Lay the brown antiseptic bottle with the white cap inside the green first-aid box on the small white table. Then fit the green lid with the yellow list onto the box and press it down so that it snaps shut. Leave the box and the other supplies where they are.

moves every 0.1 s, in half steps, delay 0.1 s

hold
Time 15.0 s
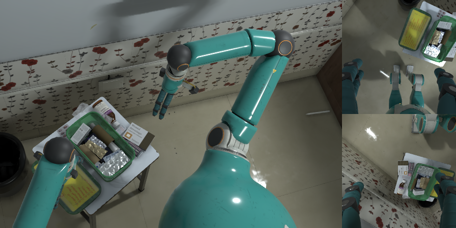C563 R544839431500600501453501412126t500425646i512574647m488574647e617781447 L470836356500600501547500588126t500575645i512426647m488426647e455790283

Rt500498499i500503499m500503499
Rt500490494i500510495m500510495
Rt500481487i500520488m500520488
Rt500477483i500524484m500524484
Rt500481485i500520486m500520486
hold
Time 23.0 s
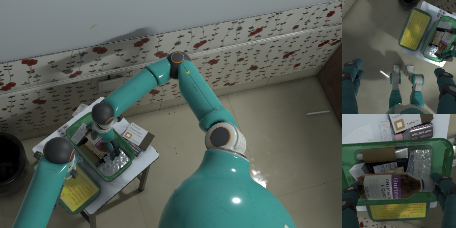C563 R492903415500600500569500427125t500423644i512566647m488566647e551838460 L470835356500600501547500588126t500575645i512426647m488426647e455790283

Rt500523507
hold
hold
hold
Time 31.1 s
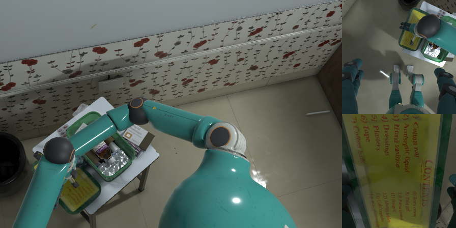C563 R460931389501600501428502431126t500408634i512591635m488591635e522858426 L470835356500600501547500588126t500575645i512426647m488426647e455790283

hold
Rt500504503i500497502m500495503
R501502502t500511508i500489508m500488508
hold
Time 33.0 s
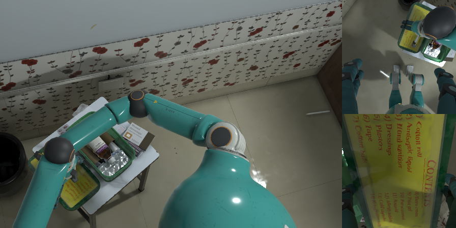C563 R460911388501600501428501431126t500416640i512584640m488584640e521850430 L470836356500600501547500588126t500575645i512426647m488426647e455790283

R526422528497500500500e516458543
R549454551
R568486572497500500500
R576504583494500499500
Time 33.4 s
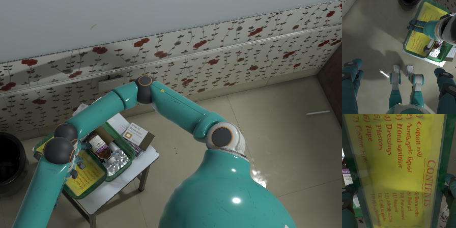C563 R470900399500600500428500431126t500416640i512584640m488584640e529845443 L470836356500600501547499588126t500575645i512426647m488426647e455790283

R576506583494500499500
R576504580496500501500
R570506575
R551518554497500500500
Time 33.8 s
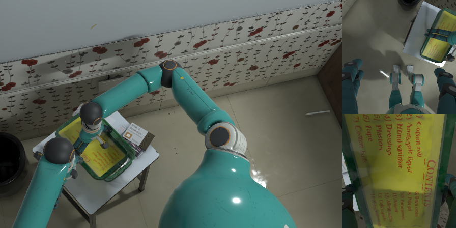C563 R487901416499600496428497431126t500416640i512584640m488584640e550844458 L470835356500600501547500588126t500575645i512426647m488426647e455790283

R529528531e537498519
R513522513
R504508505
hold
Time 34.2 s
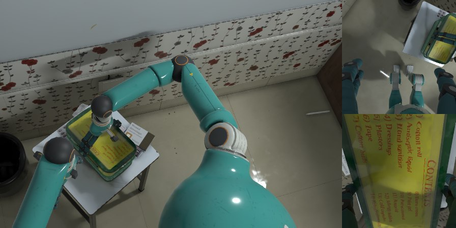C563 R491905420500600495428496431126t500416640i512584640m488584640e555844460 L470835356500600501547500588126t500575645i512426647m488426647e455790283

hold
R499510498500502500500
R499518498
R499518498
R498514501501500502500
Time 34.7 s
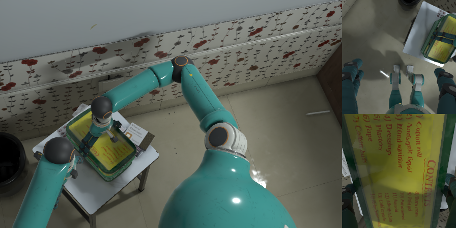C563 R491908420500600495427497432126t500416640i512584640m488584640e555845460 L470836356500600501547500588126t500575645i512426647m488426647e455790283

R500508500
R500504497
R500502493
R500500490t500520508i500484507
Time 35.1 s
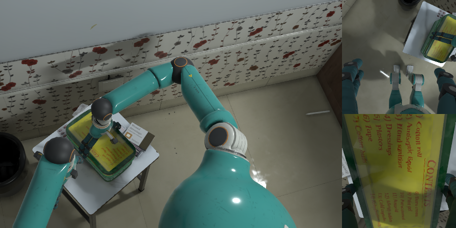C563 R490909419499600496427496432126t500416640i512584640m488584640e555846459 L470836356500600501547500588126t500575645i512426647m488426647e455790283

R500500490
R501500492
R501502494502500499500
R499504496504500499500
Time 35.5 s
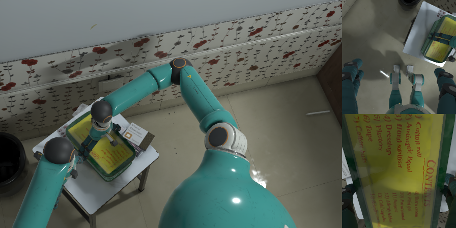C563 R491909417499600496427497432126t500415640i512583640m488583640e554846459 L470836356500600501547500588126t500575645i512426647m488426647e455790283

R499506496506500498500
R500508497506500498500
R499508498504500499500
R499506498504500499500
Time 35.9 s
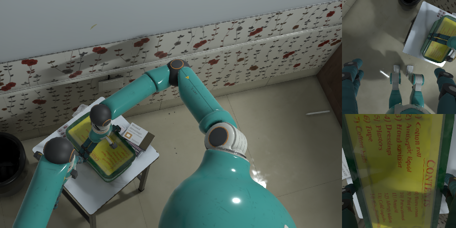C563 R490911417500600500427501431126t500415639i512583641m488583640e552847458 L470836356500600501547500588126t500575645i512426647m488426647e455790283

hold
hold
Rt500515506i500489504m500488505
Rt500505503i500496502m500496502
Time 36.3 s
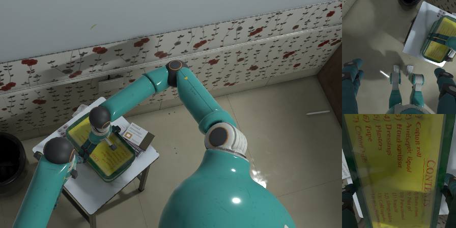C563 R490911417501600502427502432126t500415639i512583641m488583640e551848457 L470836356500600501547500588126t500575645i512426647m488426647e455790283

Rt500499499i500501499m500501499
Rt500498498i500502498m500502498
Rt500497498i500504498m500504498
Rt500497498i500504498m500503498
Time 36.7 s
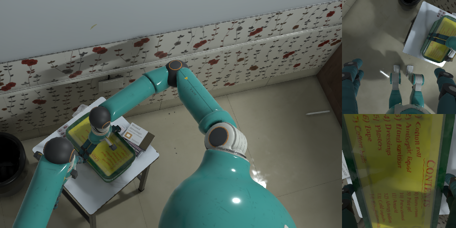C563 R490911417501600502427502431126t500413637i512585639m488585639e551848457 L470836356500600501547500588126t500575645i512426647m488426647e455790283

R500498500i500502499
R500484500t500498499i500502499m500501499
R502470499498500501500t500499499i500502499m500502499
R502464499t500499499
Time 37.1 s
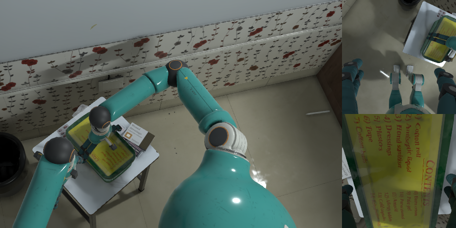C563 R490909417500600502427501431126t500410636i512588638m488588637e551846458 L470836356500600501547500588126t500575645i512426647m488426647e455790283

R502466499497500500500i500501499m500502499
R500480500i500501499
R500494500
hold
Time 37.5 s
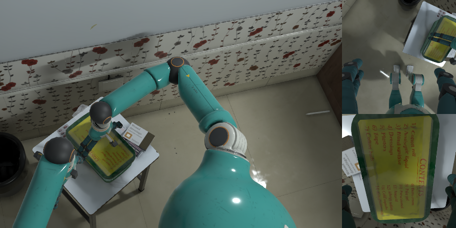C563 R491904416500600500427500431126t500409635i512590636m488589637e551844459 L470836356500600501547500588126t500575645i512426647m488426647e455790283

R500500500
Rt500504503i500495503m500496503
Rt500511508i500487508m500488508
Rt500511508i500488508
Rt500512507i500489507m500488507
Rt500512504i500490504m500489504
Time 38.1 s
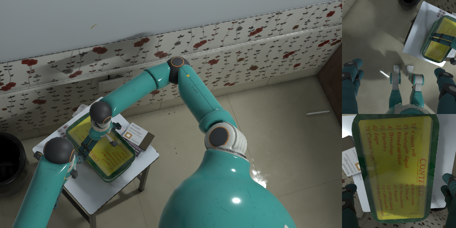C563 R491904416500600500427500431126t500419642i512580643m488580643e551844459 L470836356500600501547500588126t500575645i512426647m488426647e455790283

Rt500511503i500489503m500489503
Rt500506501i500490501
Rm500494500
Rt500502500i500497500
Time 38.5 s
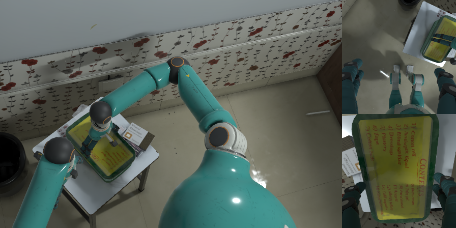C563 R491904416500600500427500431120t500430646i512567647m488568647e551844459 L470836356500600501547500588126t500575645i512426647m488426647e455790283

Rt500500501i500498501m500498501
Rt500508502i500493502m500494502
Rt500501500i500499500m500499500
Rt500505501i500496501m500495501
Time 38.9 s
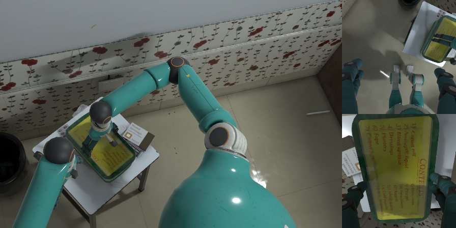C563 R491904416500600500427500431110t500435647i512562648m488563648e551844459 L470836356500600501547500588126t500575645i512426647m488426647e455790283

Rt500499498i500503499m500503499
Ri500503499
hold
R500502500
hold
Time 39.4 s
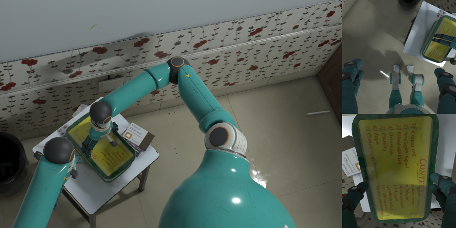C563 R491904416500600500427500431114t500434645i512565647m488565647e551844459 L470836356500600501547500588126t500575645i512426647m488426647e455790283

R500504500
hold
R500502500
R500502500
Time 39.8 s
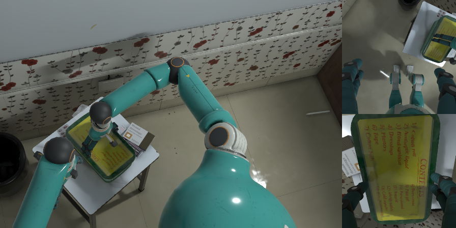C563 R491904416500600500427500431114t500434645i512565647m488565647e551844458 L470836356500600501547500588126t500575645i512426647m488426647e455790283

R500504500
R500504500
R500506500
R500508500
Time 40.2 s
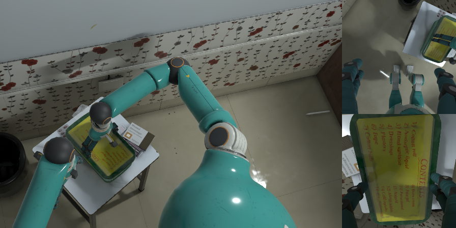C563 R491905416500600500427500431114t500434645i512565647m488565647e552845458 L470836356500600501547500588126t500575645i512426647m488426647e455790283

R500510500
R500514500
R500518500
R500520500
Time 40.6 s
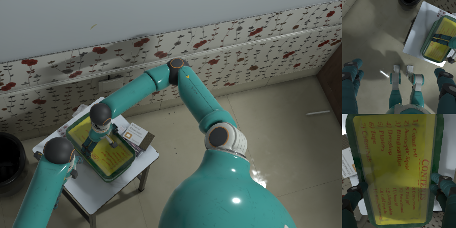C563 R490907416500600500427500431115t500433645i512565647m488565647e552846458 L470835356499600501547500588126t500575645i512426647m488426647e455790283

R501524502
R502528503t500501501
R502530503
Rt500502502m500502500
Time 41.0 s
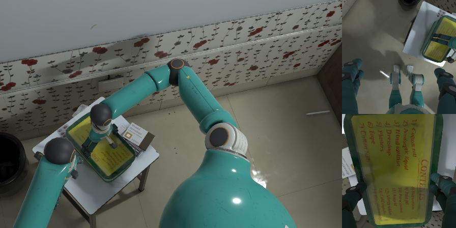C563 R490907416499600500427500431116t500431644i512565647m488564647e552846458 L470835356499600501547500588126t500575645i512426647m488426647e455790283

R502530503t500503502m500503500
Ri500501500
R502530503499500498500t500504502m500504500
hold
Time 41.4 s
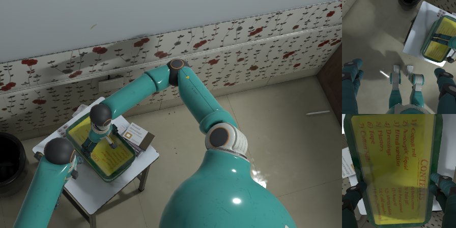C563 R490907416499600500427500431116t500432645i512565647m488564647e551846458 L470835356499600501547500588126t500575645i512426647m488426647e455790283

Ri500501500
R502528503t500505501m500505499
R504508502
R504482502t500505501m500505499
R504448499t500504501e502468509
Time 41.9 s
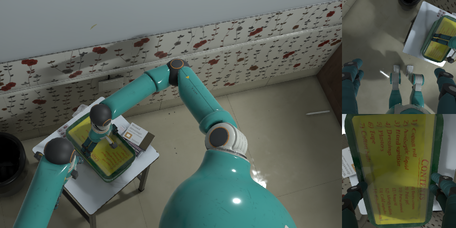C563 R491907416501600501427501431115t500434646i512566647m488567646e551846458 L470836356500600501547500588126t500575645i512426647m488426647e455790283

R510422497t500499500m500499500
R530420492m500498500
R547428486t500497499m500497501
R558434483
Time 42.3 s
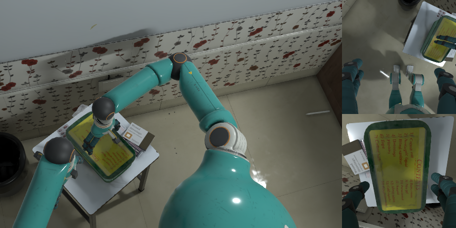C563 R495891415500600500427500431114t500435646i512566647m488567646e554837461 L470835356500600501547500588126t500575645i512426647m488426647e455790283

R559444482
R547460486
R531474491
R516486495
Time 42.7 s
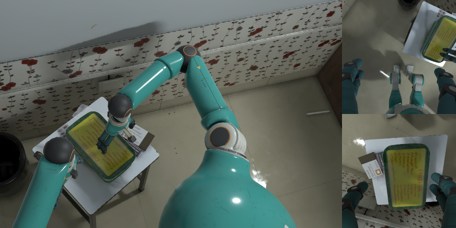C563 R506880412500600500427500431115t500433646i512566647m488565647e559832464 L470835356500600501547500588126t500575645i512426647m488426647e455790283

hold
hold
hold
hold
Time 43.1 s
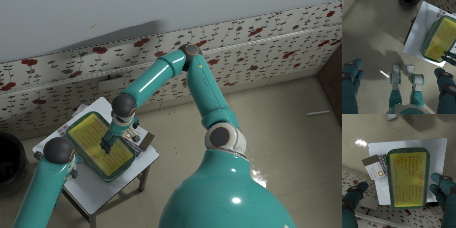C563 R507879411500600500427500432115t500433646i512566647m488565647e559831464 L470835356500600501547500588126t500575645i512426647m488426647e455790283

hold
hold
hold
hold
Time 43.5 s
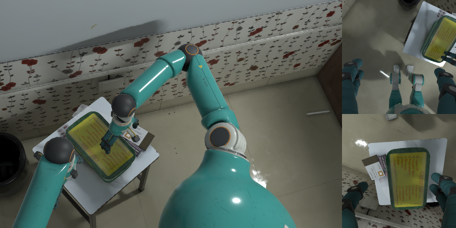C563 R507879411500600500427500432115t500433646i512566647m488565647e559831464 L470835356500600501547500588126t500575645i512426647m488426647e455790283

hold
hold
hold
hold
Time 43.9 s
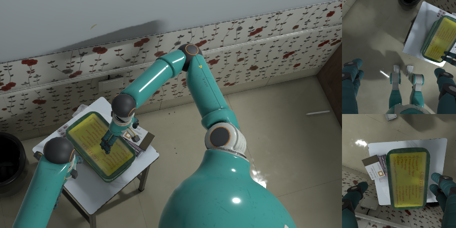C563 R507879411500600500427500432115t500433646i512566647m488565647e559831464 L470835356500600501547500588126t500575645i512426647m488426647e455790283

done
